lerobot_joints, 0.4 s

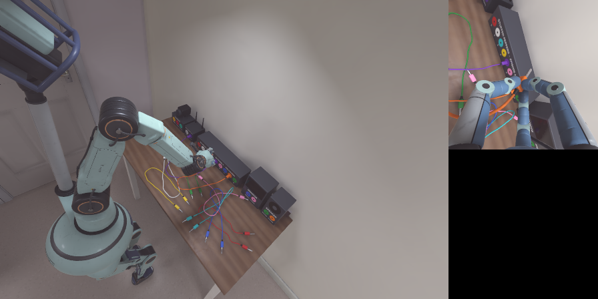R joints 25 11 126 -78 -42 106, 515 -72 1058, 76 33 -56, 60 -69 40, 6, tips 0 -14 145, 5 2 142, -12 8 145. Torso joints 269. Base. Camera -31 -554 1889, 56 41 -72, 72 -67 18
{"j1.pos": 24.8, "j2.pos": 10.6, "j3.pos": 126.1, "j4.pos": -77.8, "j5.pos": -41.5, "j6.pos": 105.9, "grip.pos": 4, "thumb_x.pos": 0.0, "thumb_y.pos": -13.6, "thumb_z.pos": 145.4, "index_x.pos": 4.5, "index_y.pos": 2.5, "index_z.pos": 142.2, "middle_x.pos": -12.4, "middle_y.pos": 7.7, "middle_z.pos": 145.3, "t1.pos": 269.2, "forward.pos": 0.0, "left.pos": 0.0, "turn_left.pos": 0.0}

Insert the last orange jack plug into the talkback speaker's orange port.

{"j1.pos": 35.7, "j2.pos": 17.3, "j3.pos": 119.1, "j4.pos": -82.7, "j5.pos": -46.9, "j6.pos": 107.2, "grip.pos": 0, "thumb_x.pos": -1.0, "thumb_y.pos": 1.4, "thumb_z.pos": 137.4, "index_x.pos": 3.9, "index_y.pos": 1.6, "index_z.pos": 141.7, "middle_x.pos": 2.6, "middle_y.pos": -9.3, "middle_z.pos": 132.3, "t1.pos": 269.2, "forward.pos": 0.0, "left.pos": 0.0, "turn_left.pos": 0.0}
